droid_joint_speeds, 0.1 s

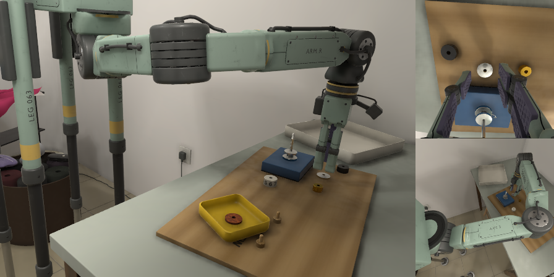R joints 25 98 -88 90 98 -92 -123, 746 193 54, 0 0 -100, 14 -99 0, 44. Torso joints 590. Base. Camera 917 -552 348, -52 78 -35, 82 58 7

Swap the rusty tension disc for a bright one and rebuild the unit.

[0.01, -0.10, -0.06, 0.02, -0.10, 0.06, 0.01, 0.63, 0.000, 0.000, 0.000, 0.00]
